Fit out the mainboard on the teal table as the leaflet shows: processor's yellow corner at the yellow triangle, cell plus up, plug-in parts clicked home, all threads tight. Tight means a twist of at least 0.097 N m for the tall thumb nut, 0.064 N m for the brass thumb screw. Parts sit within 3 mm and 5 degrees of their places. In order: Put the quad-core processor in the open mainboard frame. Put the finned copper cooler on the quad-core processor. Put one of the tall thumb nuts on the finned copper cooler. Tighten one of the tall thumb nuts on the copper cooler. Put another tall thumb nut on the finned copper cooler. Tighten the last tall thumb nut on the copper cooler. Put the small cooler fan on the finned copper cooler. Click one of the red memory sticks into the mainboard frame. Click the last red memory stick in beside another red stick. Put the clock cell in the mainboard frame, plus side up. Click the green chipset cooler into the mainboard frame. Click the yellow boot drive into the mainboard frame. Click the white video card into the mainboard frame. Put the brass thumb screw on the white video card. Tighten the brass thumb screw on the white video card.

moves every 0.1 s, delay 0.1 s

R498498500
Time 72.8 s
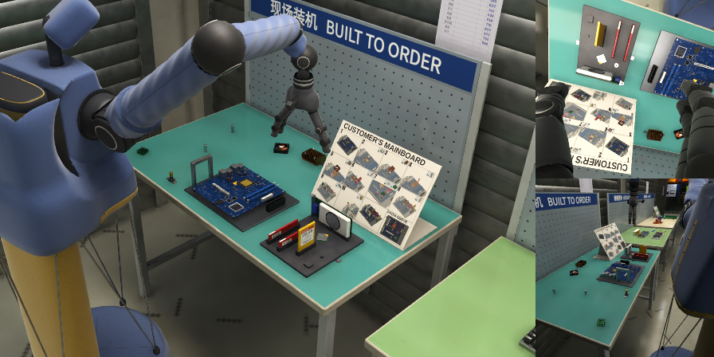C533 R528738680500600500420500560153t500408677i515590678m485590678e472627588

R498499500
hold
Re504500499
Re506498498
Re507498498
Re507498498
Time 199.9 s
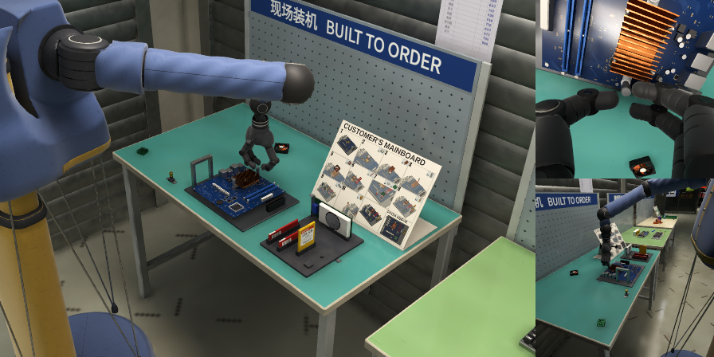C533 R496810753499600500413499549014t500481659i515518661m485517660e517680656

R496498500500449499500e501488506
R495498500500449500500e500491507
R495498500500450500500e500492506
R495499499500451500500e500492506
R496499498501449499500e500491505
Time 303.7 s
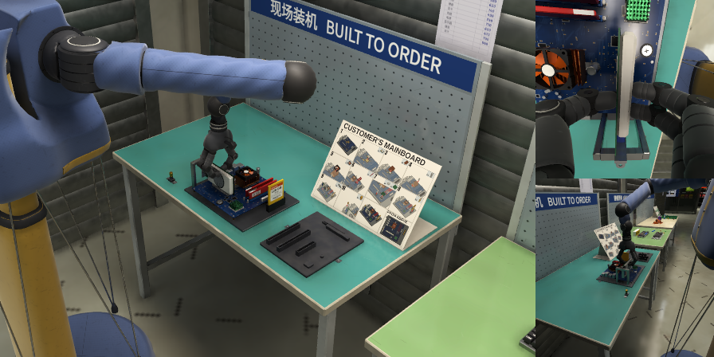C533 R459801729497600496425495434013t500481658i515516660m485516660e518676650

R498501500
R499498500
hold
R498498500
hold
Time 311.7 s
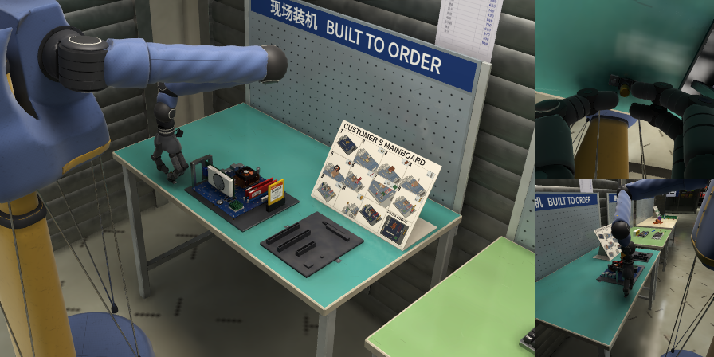C533 R412818754500600500581500441013t500481658i515516660m485516660e501689712

Rt500503500i500495500m500495500
Rt500504500i500495500m500495500
Rt500504500i500495500m500495500
Rt500499500i500499499m500500499
Rt500501499i500497498m500500499
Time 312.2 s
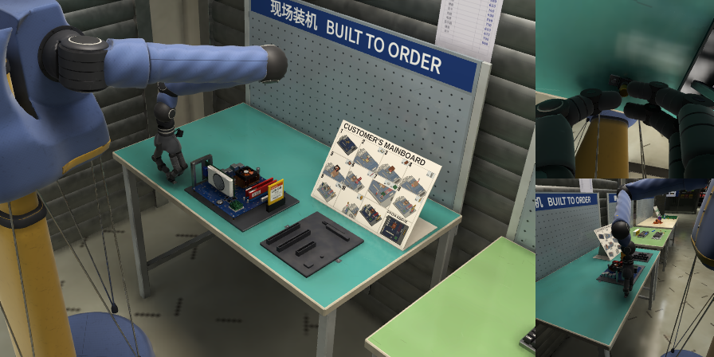C533 R412818754500600500581500441004t500484659i515512661m485509660e501689712

Rt500502498i500497497m500500499
R499498500
R499489500t500504498i500496498m500498499e502491499
R500477499500499500500e503481499
R504467498500495500500m500499500e507473494
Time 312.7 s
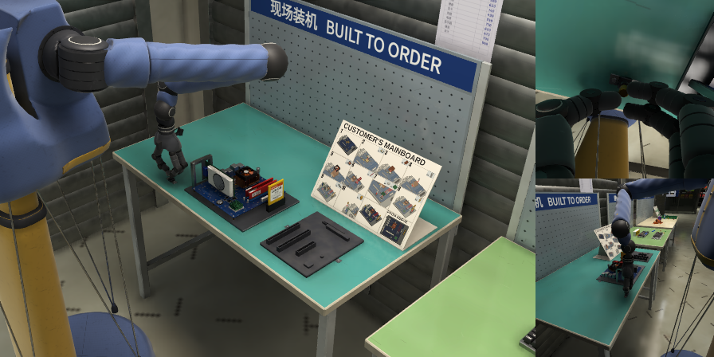C533 R412815754500600501581500441004t500484658i515512660m485509659e501688712

R512461496500490500500t500503499
R523458492500481500500
R534458489500472500500
R541464487500466500500
R543473486499464499500
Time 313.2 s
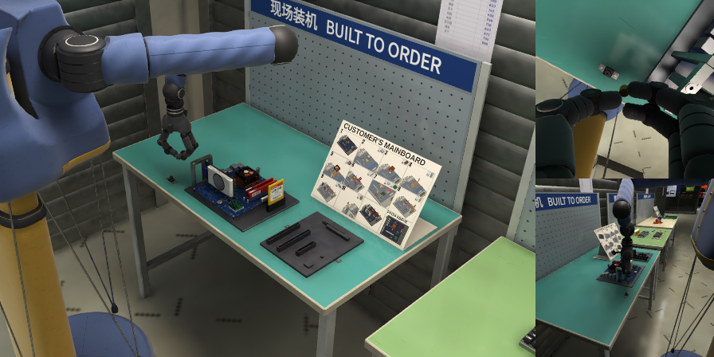C533 R424795750500600501596501471003t500485659i515512661m485508659e508670701

R539482488499468499500e514475456
R533489490500473500500
R525495493500479500500
R516501494499486499500
R507501497499493499500
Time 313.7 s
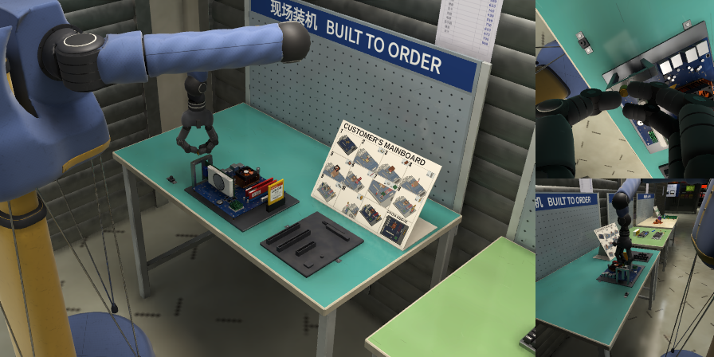C533 R442788744499600500598501521003t500485659i515512661m485508659e515659679

R502500499
R499499500
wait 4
R498498500
hold
R498499500501499500500
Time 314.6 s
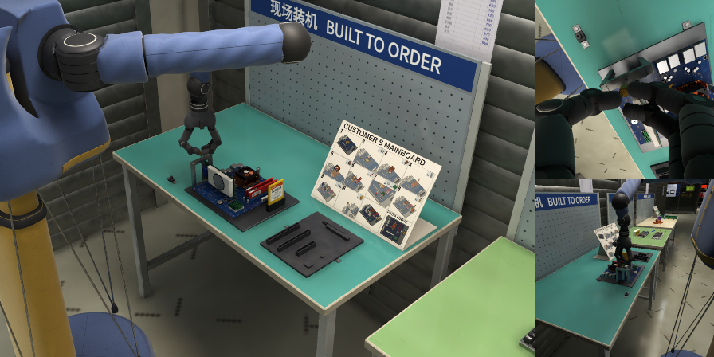C533 R444789744500600500597500524003t500485659i515512661m485508659e515659678

R498499500
R498499500500500500500
R499500501
R499502502
R499503503
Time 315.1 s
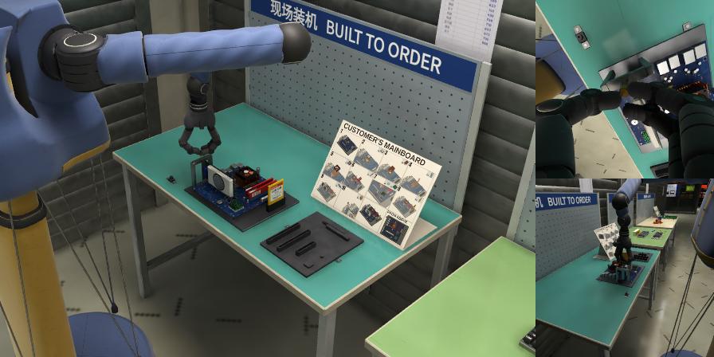C533 R444789744500600500597500525003t500485659i515512661m485508659e515659678

R499503503
R500503503
R500502502
R499501501
R498500500
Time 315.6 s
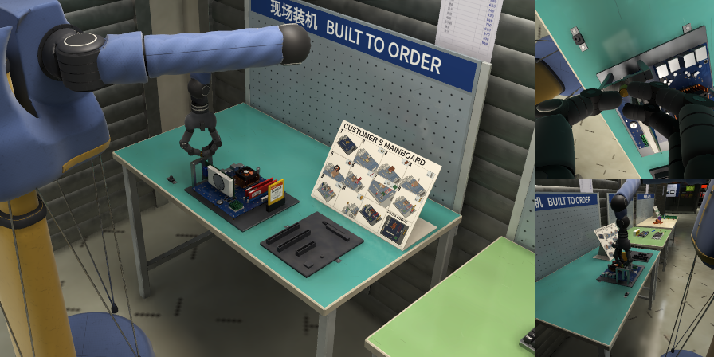C533 R444791745499600500597501525003t500485659i515512661m485508659e515660679

R498501500
R499501500
R499502500
R498498500i500494497m500499500
R498498500
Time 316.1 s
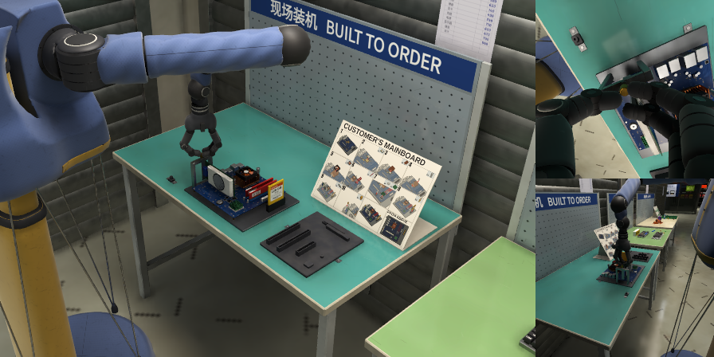C533 R444792745500600500597500525003t500485659i515512661m485508659e515661679

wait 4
R498497500
R498495500
hold
hold
hold
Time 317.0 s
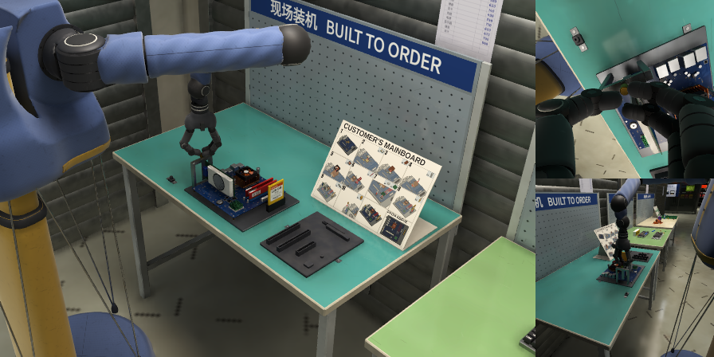C533 R444791745499600500597501525003t500485659i515512661m485507659e515661679

R499500500
R499502500
hold
hold
R498500499500512499500
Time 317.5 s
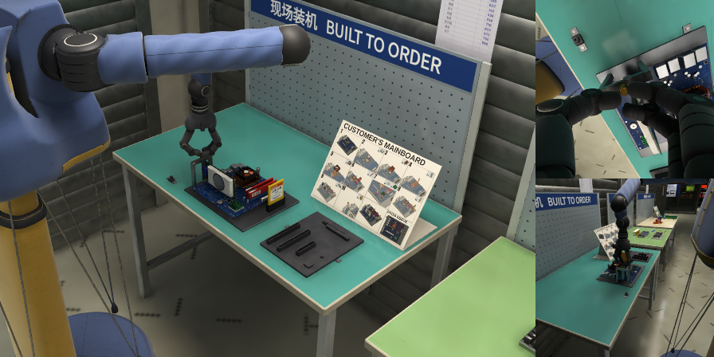C533 R444791745500600500597500525003t500485659i515512661m485507659e515661679

R497500499500525499500
R496500499499535500500
R495500499499543500500e501506499
R495500500499547500500e501505499
R495500500500547500500e500505498
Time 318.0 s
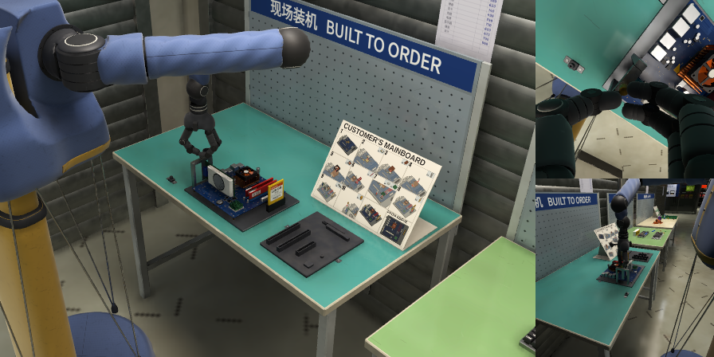C533 R443792745500600500595500469003t500485659i515512660m485507659e515663679

R496500501500547500500
R496500501499548500500
R497500502499547500500
R497500502499548500500e501506498
R498500502500549500500
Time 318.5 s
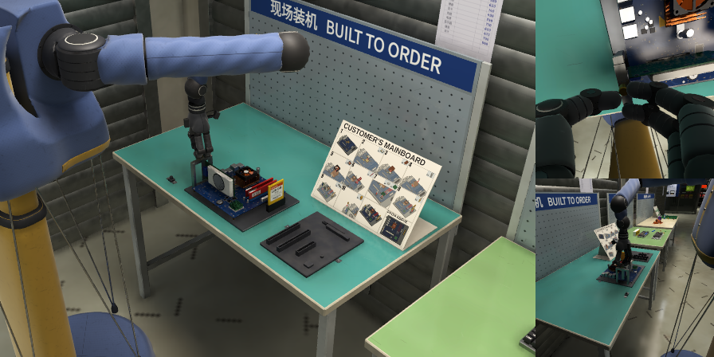C533 R442792746500600500537500407003t500484659i515511660m485507659e515666680

R498500502500549500500
R499500502499549501500e501508494
R500500503499549501500
R500500502499549500500e501505496
R501500502500549500500
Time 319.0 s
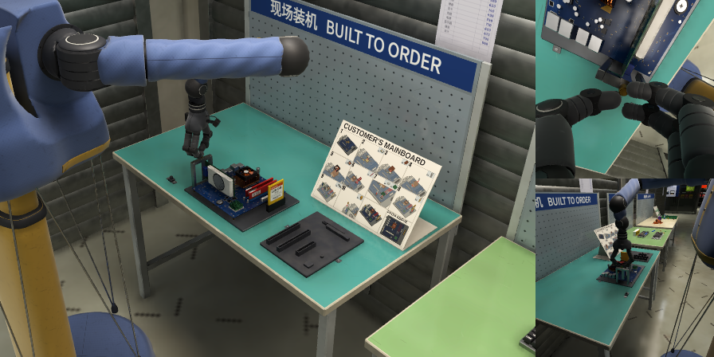C533 R441792748499600500449499414003t500484659i515511660m485507659e515669679

R501500502500549500500
R502500501499549500500e502506493
R502500500499549500500
R502500500500549500500e502505491
R502500500500550500500
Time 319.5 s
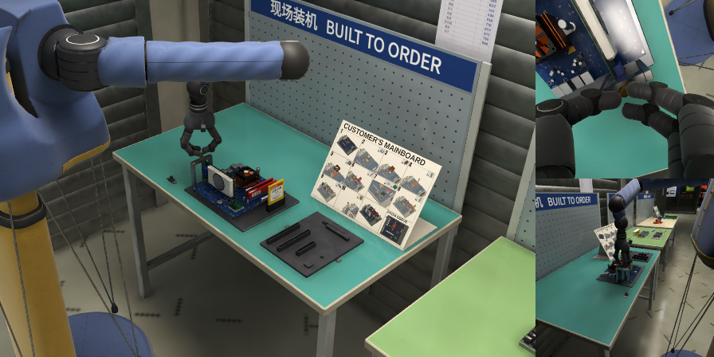C533 R443792749500600500401500488002t500484659i515511660m485507659e515672678

R502500500500549500500
R502500501500548501500t500503498i500496499e500504493
R502499501499549501500
R502499501499549500500
R502499500500549500500t500503499m500499500
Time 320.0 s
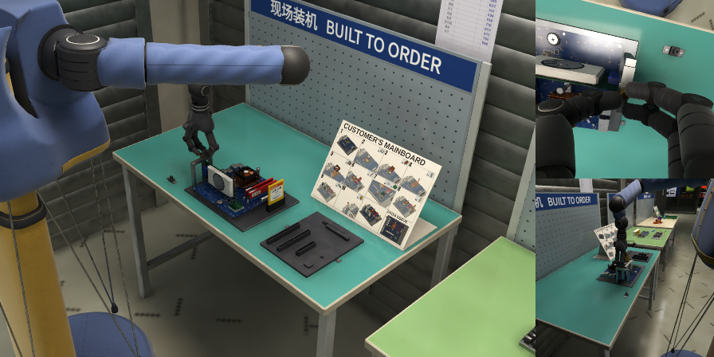C533 R444792748499600500430499571000t500486658i515509659m485507659e516674675

R503499500500549500500e501504491
R503499499500549500500i500498500
R503498499499548500500e500503494
R503498499499547500500m500499500e501486500
R503497499500541500500t500503499e501466506
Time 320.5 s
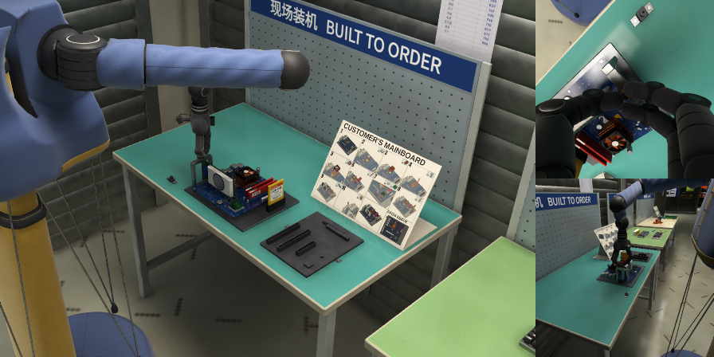C533 R444792747499600500511500599000t500487658i515508660m485506659e516677673

R503497498500533499500i500498499
R503497498500518499500e501490498
R503498498500506500500i500498498m500499500
hold
hold
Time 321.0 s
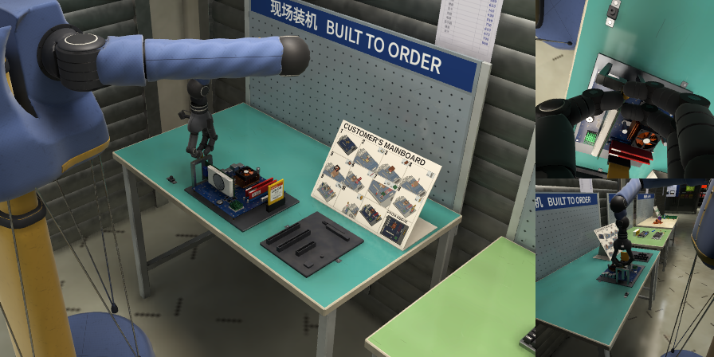C533 R444792747500600501549499587000t500487659i515507661m485505659e516668676

R499499500
hold
hold
hold
R498499500500500500500
hold
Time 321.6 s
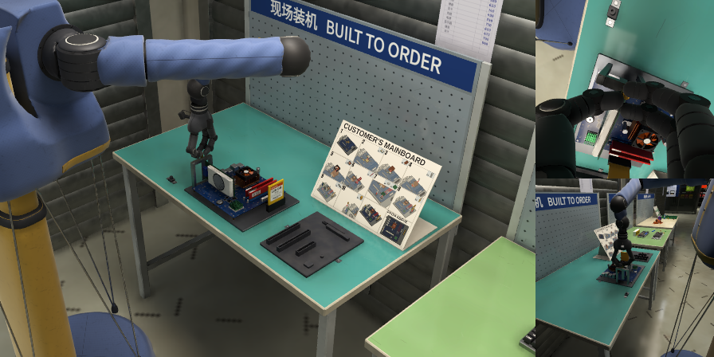C533 R444792747500600501549499587000t500487659i515507660m485505659e516668677

hold
Rt500503499
R498499500500500500500
hold
Ri500499500
Rm500499500
R499498501500499500500i500499500
R501498501500494499500t500500499i500502500m500502500
R504497501500487499500t500496500i500508501m500508501
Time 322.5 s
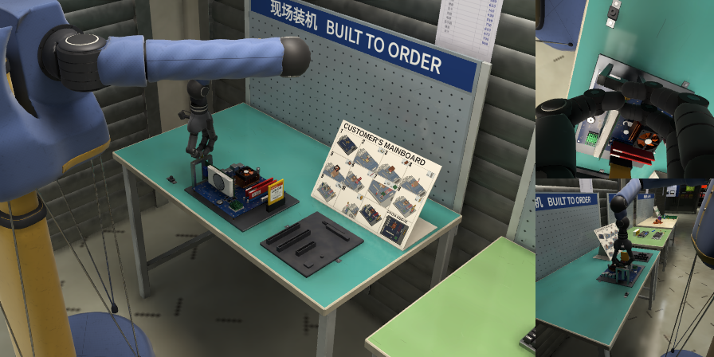C533 R444792746500600501550500587000t500488659i515505659m485505659e516669677

R504497501500476500500t500493500i500512501m500512501
R504498502500465500500i500513501m500511501e501494496
R501499502500457500500i500511502e500492501
R498498503501453499500i500504501
R497498503501451499500
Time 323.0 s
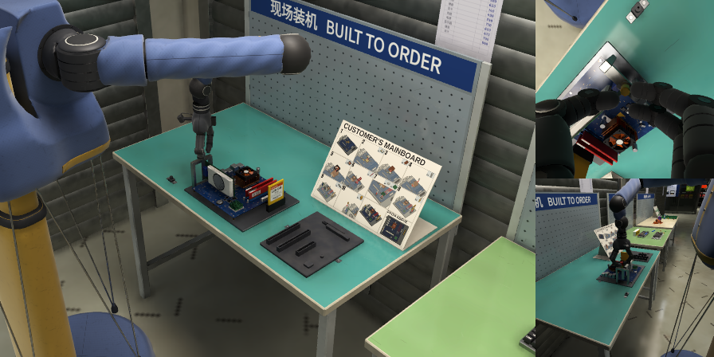C533 R445792747500600500502500600013t500481659i515517660m485517660e516666677

R497499502500451499500i500499500
R496499502500451500500e500493503
R496499502501451500500e500491502
R497498502501451500500
R496499501500451500500
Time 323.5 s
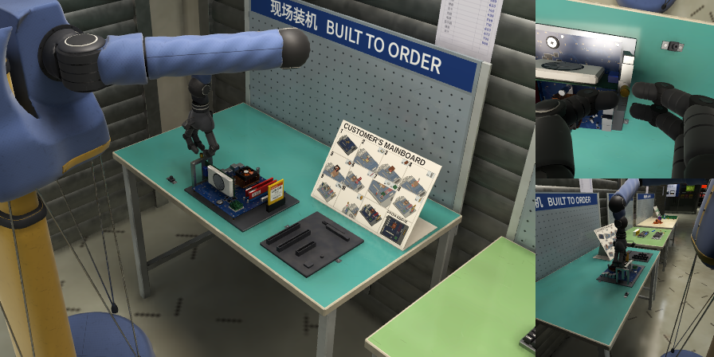C533 R444792749500600501422499562015t500481659i515518660m485518660e515663680

R495499501500451499500e499495505
R495499500501450499500e499494504
R495498500501452500500e499495503
R495499498500451500500e500496500
R496499498500451500500e500494501
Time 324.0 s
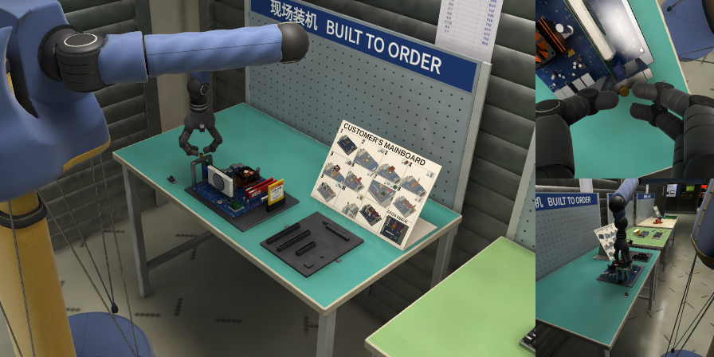C533 R443792749499600500403499476015t500481659i515518660m485518660e514660683

R496499497501451500500e499495501
R497498498501451499500e500494500
R496500496500450499500
R498497498501451500500e500494498
R498499497501451500500
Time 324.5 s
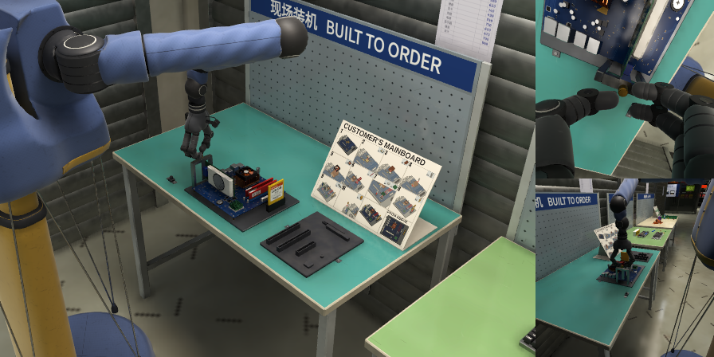C533 R441792748500600500461500408015t500481659i515518660m485518660e514657685

R499499496501451500500e500492498
R499499496500451499500
R500499498500452499500
R500500498500452500500
R501498498501453500500e501494494
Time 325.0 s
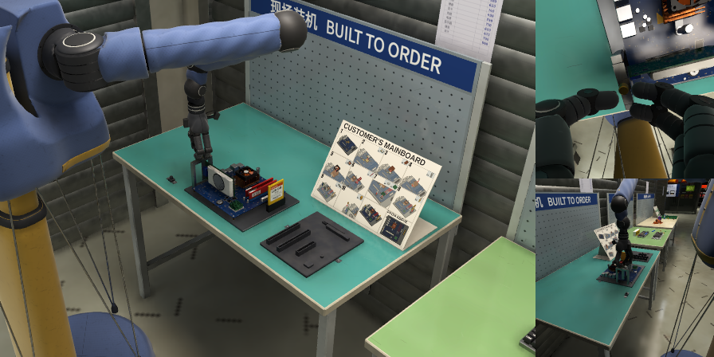C533 R442792746500600499549499413015t500481659i515518660m485518660e513653687

R502498498501453500500
R502499498500453500500e500492498
R501499499500453500500
R501499500501453500500
R502499500501454500500e500496496
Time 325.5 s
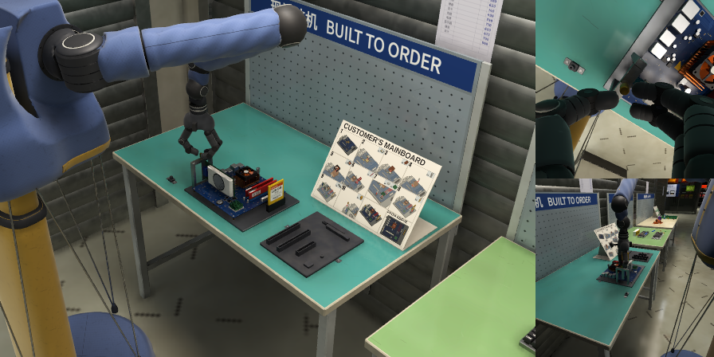C533 R443792745500600500598500482015t500481659i515518660m485518660e513649687

R502498500500460499500
R500498501500468499500
R499499501500481500500
hold
hold
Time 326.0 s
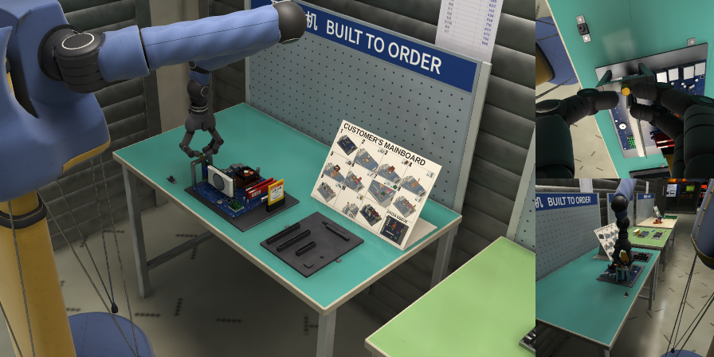C533 R444792745500600500589500545015t500481659i515518660m485518660e512647687

hold
R499498500501502500500t500505500i500495500m500495500
R500498500501504500500
R500498500500503500500t500505500i500495500m500495500
R499499500t500504500i500495500m500495500
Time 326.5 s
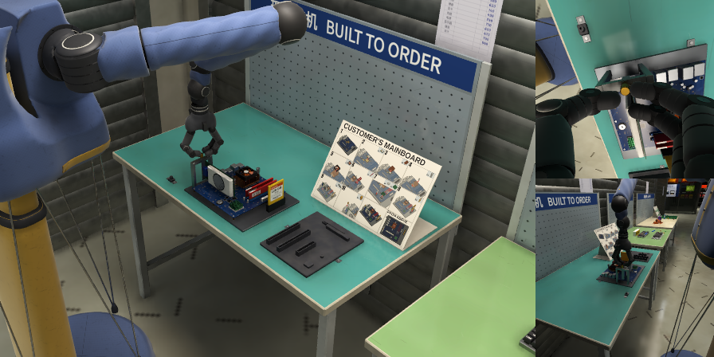C533 R445792745500600501590500543008t500484659i515515660m485515660e513647686

Rt500499500i500495500m500495500
Ri500500499m500495500
R499499500500501500500t500501498i500498498m500500499
R498499500500504500500t500504498i500497498m500500499
R497499500500515500500t500507497i500495498m500498498e500501499
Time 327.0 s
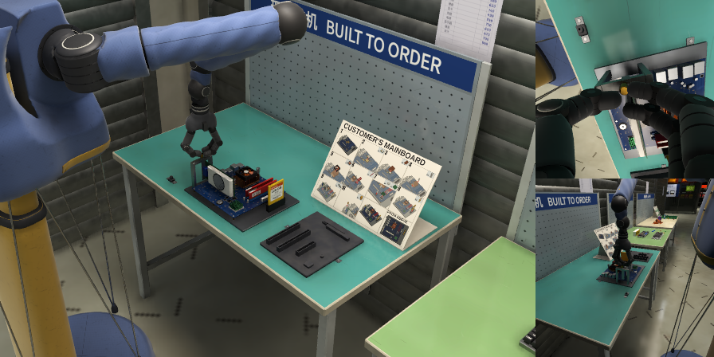C533 R445792745500600500591500542004t500484659i515512660m485508660e513647686

R496499499500528500500
R496499500500539500500t500507496i500494497
R496499500499545500500i500493497m500498499e503508495
R496499501499548500500e501507499
R496499501499548500500e502507497
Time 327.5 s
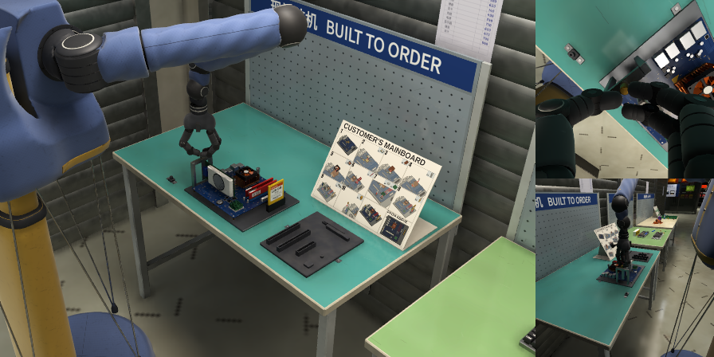C533 R443792745500600500599500488002t500485659i515513661m485507658e513649685

R497499502500548500500e502509495
R497499502500548500500
R498499502499548500500e502507496
R499500503499549500500
R499500503499548500500e501506498
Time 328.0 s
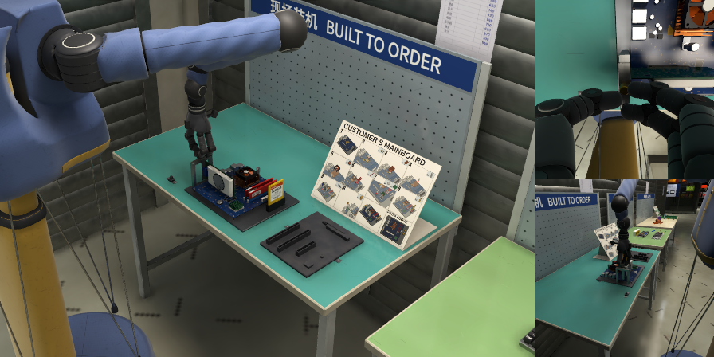C533 R442792746500600500554500416002t500485659i515512661m485506658e513653686

R500499503500547500500
R500500503500548500500
R501500502499548500500e502509494
R502500502499549500500
R502499502499550500500e501506496
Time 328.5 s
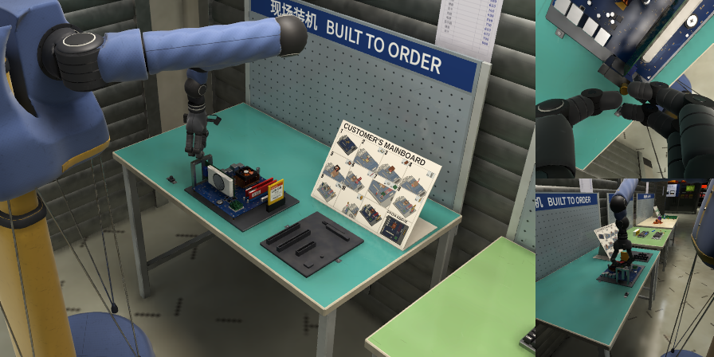C533 R441792748500600500468500405002t500485659i515512661m485506658e514657685

R502499501499550500500
R502500501500550500500
R502500500500550500500i500492495e502508492
R502500499499550500500
R502499499499550500500
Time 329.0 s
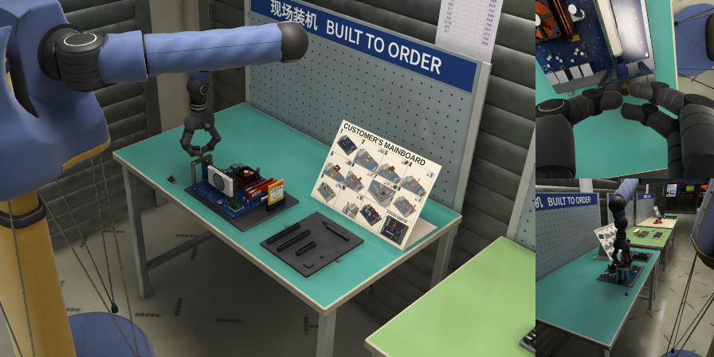C533 R443792749500600500405500469001t500486659i515513661m485506658e514660683

R502499499499550500500e503508491
R502499498500550500500
R501499498500550500500
R501499497499550500500e503505491
R501499497499549500500
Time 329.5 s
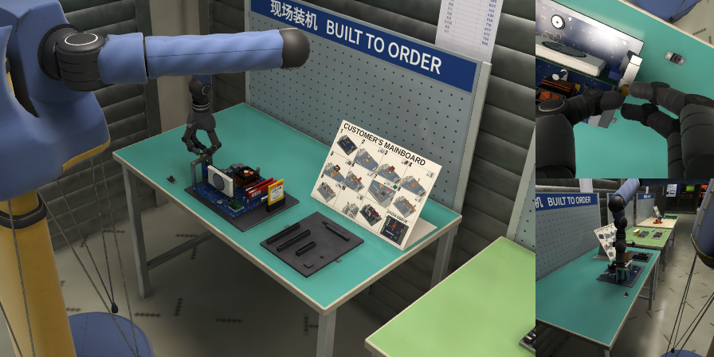C533 R445792749500600500418499558001t500486659i515514661m485506658e515664679

R500499497499548500500e502504492
R500499497500548500500
R500499497500548500500
R500499497499548500500e501506493
R499499498499543500500
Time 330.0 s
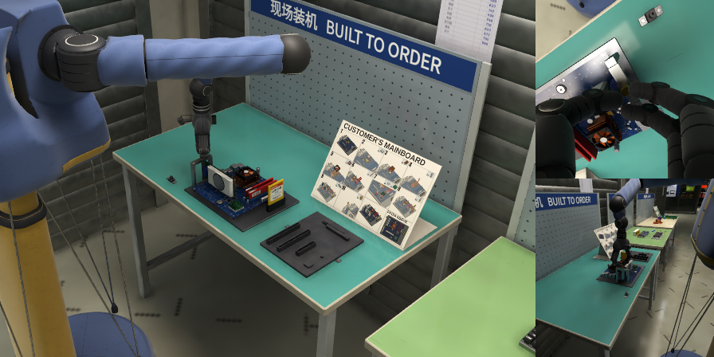C533 R445792747500600501495499600001t500486659i515514661m485506658e516667676

R499499498500536500500
R499499499500523500500
hold
R500499500
hold
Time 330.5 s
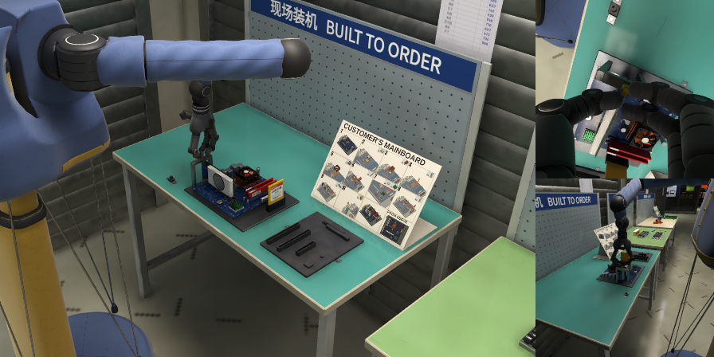C533 R445792746500600500547500588001t500486659i515513661m485506658e516669675

R499499500500500500500
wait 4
R499499500500500500500
hold
Rt500506497i500490495
hold
R499499500500497500500t500504498i500494497
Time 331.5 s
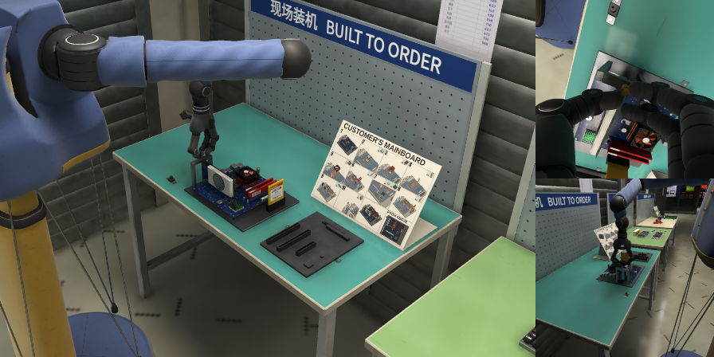C533 R445792746499600500548500588001t500486659i515513661m485506658e516669675

R500499500500491499500t500501500i500499500
R501499501500483499500t500499500i500501500m500501500
R500499502500472500500t500497500i500503500m500503500
R499499503500462500500t500496499i500505500m500505500e501495500
R498499503501456500500t500496499m500509501
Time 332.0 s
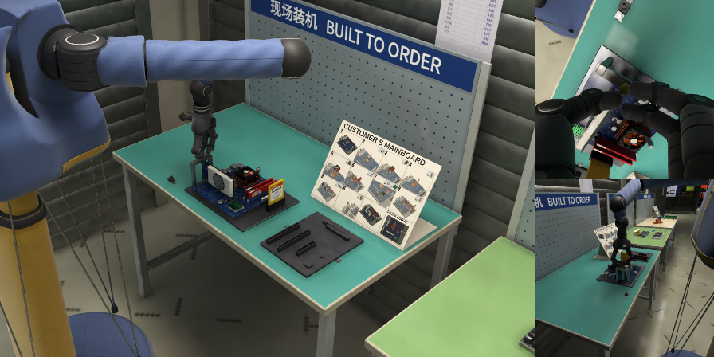C533 R446792747500600500525500597003t500485659i515514661m485507658e516669675

R498499503501452499500t500497500i500502499m500508502e500493502
R497498503500451499500m500506502
R496498503500451499500
R496500502500451500500m500502501e500497502
R496499502501452500500
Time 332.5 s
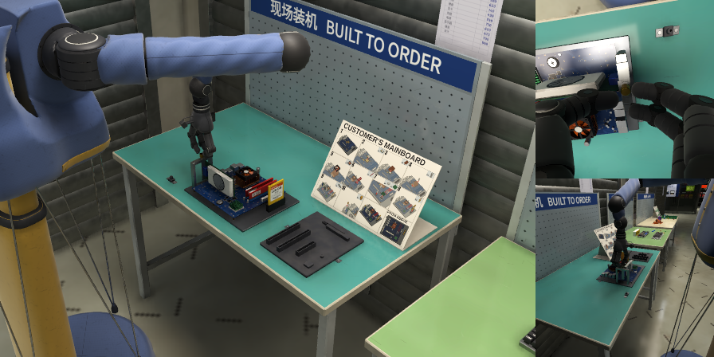C533 R445792748500600500442500581014t500481659i515518660m485516659e515666679

R496498501501452500500
R496498500500452500500e500492504
R495499500500451499500
R495499501501451499500
R495499500501451500500e500495502
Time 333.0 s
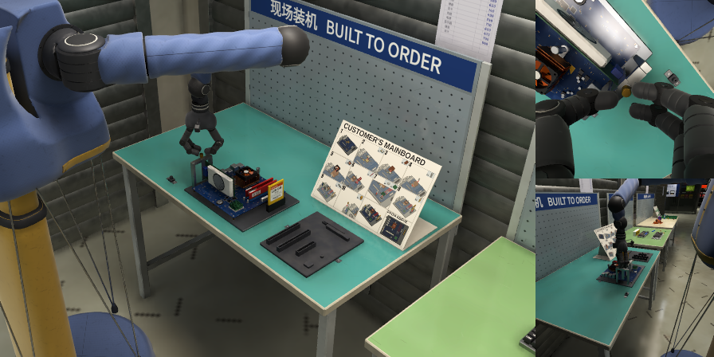C533 R444792749500600500400500504015t500480659i515518660m485517660e515662682

R496498498500452500500
R496498497500451500500
R496499497501451500500e500494499
R497499498501452499500e500494500
R497499497501451499500
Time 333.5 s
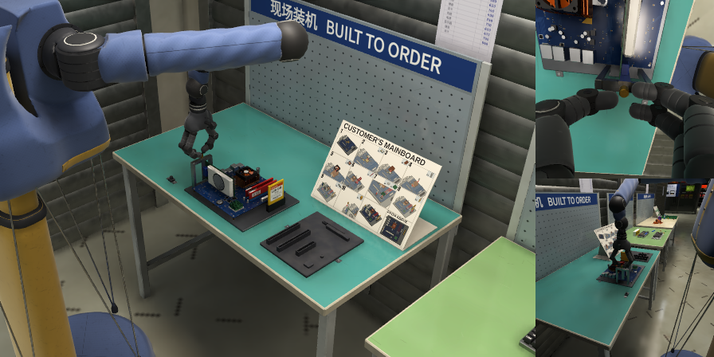C533 R442792748500600500435499424015t500480659i515518660m485517660e514659684

R498498497500451500500e500493499
R499499496500451500500
R499498497501451500500
R499499496501451500500e501494495
R500499497501452499500e500492498
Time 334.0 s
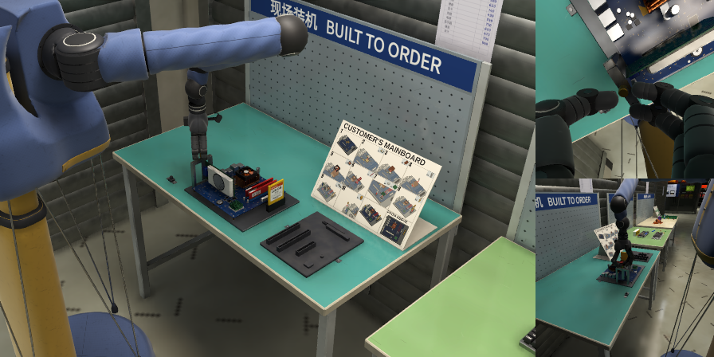C533 R442792746500600500521500402015t500480659i515518660m485517660e514656685

R500499498500453499500
R501498499500454500500
R502498499500454500500e501495495
R502499498501453500500
R501499499501453500500e500493497
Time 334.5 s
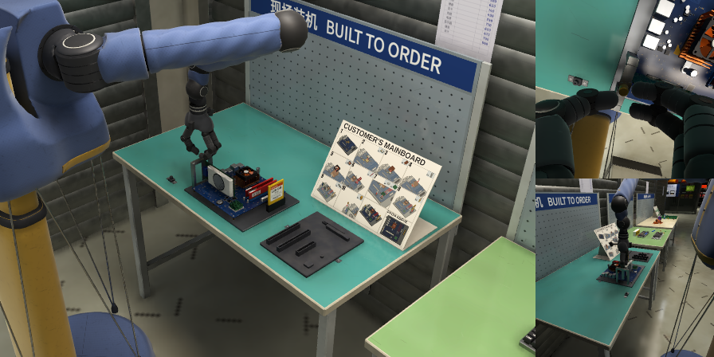C533 R443792745500600500589500454015t500480659i515518660m485517660e513652685

R501499500501453500500
R501498501500456499500
R501499500500463499500e500495499
R501499501500473500500
R500499500500488500500
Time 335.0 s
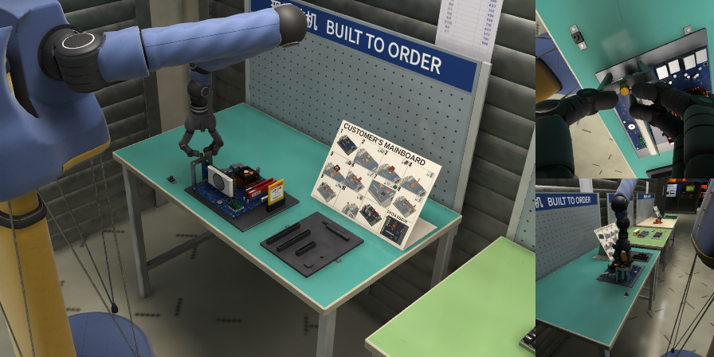C533 R444792745500600500594500534015t500480659i515518660m485517660e513648686

R499498500500497500500
hold
hold
R498499500500502500500t500506500i500495500m500495500
R497499500500504500500
